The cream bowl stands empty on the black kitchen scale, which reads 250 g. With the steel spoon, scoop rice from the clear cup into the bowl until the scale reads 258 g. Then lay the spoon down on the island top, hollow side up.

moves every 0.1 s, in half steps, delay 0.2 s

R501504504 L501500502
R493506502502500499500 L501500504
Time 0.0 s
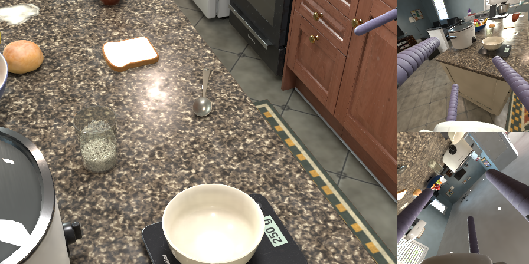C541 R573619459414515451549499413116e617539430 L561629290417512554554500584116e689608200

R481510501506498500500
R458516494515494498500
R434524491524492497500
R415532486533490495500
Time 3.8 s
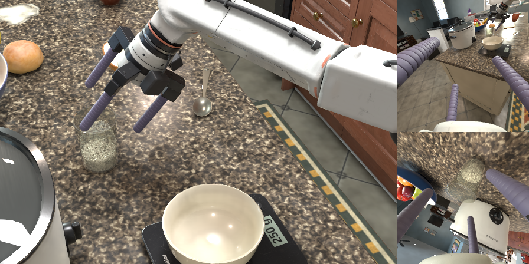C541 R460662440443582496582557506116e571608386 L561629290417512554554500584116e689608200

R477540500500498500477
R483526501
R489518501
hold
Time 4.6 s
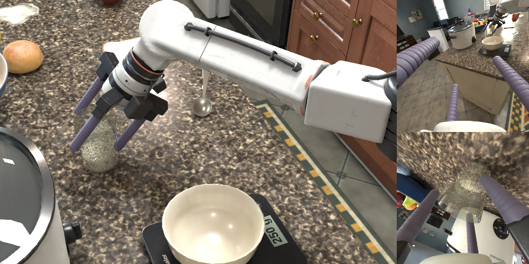C541 R454671440443582496582557506083e570615391 L561629290417512554554500584116e689608200

R499502502499500502494
hold
hold
hold
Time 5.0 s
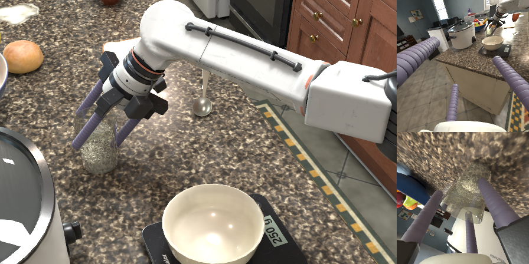C541 R454671440442582496581558506078e570615391 L561629290417512554554500584116e689608200

R499504504
hold
hold
R499496504
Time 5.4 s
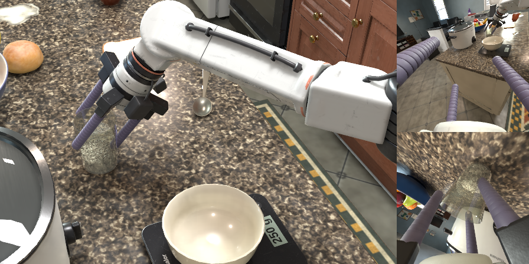C541 R454671439443582496581558506078e570615391 L561629290417512554554500584116e689608200

R501488502
R503484503
R504484501
R502490501
hold
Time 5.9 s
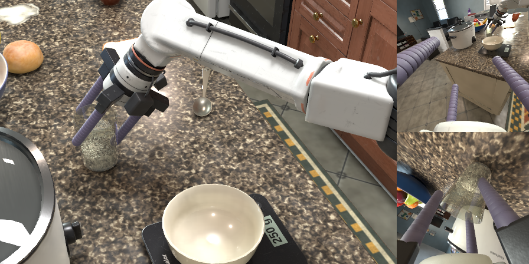C541 R455668440443582496581558506078e570612390 L561629290417512554554500584116e689608200

R497502503
hold
R501502502
R510502501
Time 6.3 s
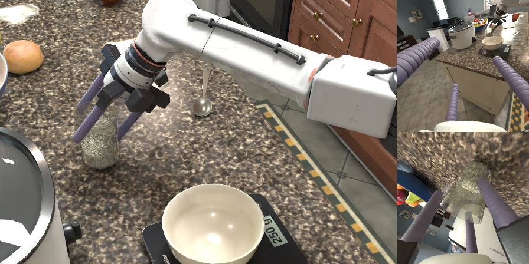C541 R455667440443582496581558506078e570612390 L561629290417512554554500584116e689608200

R524500497e512494437
R546500492
R565502492
R576502491e531478401
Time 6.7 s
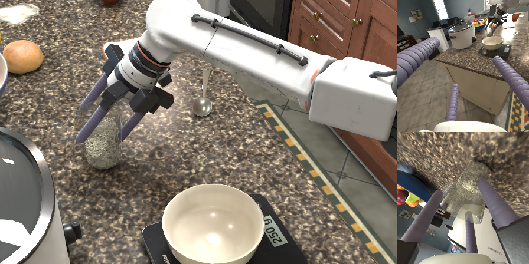C541 R459667439442582496581558506078e572611383 L561629290417512554554500584116e689608200

R582504488e535482402
R584504489e537482407
R584504491e540484412
R582504490e542474419
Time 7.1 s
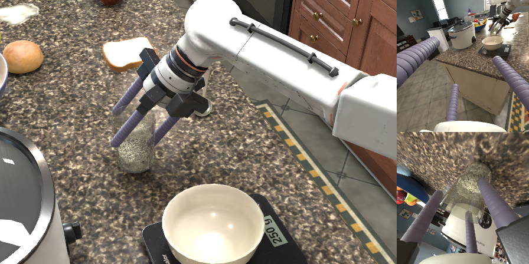C541 R476667436442581496581558506078e577608368 L561629290417512554555500584116e689608200

R580504490e544454427
R569508491e539450443
R552514494e534460454
R529520500e527472464
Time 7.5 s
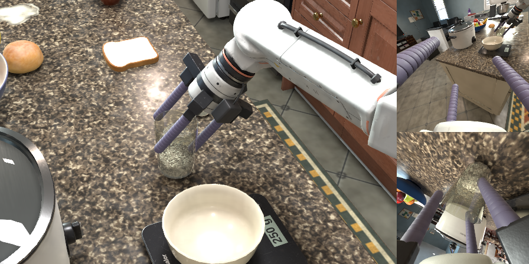C541 R493667433442581496581558506078e582600358 L561629290417512554555500584116e689608200

R512520503e520480475
R501516502e520482475
R499510502e520482475
R501504502501500498500e521486471
